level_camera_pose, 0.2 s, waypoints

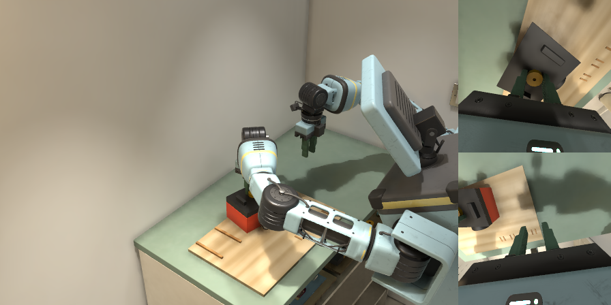R 242 955 1470, -2 100 -1, 68 2 73, 30. L 50 1035 1354, -1 100 0, 86 1 -51, 30. Base. Camera 2031, -2 54 84, 100 3 0
R560739617498600499568502573030 L513759588499600500586501449030 B500500500

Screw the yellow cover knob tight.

R560739618499600499568501573030 L513759588499600500579501438001
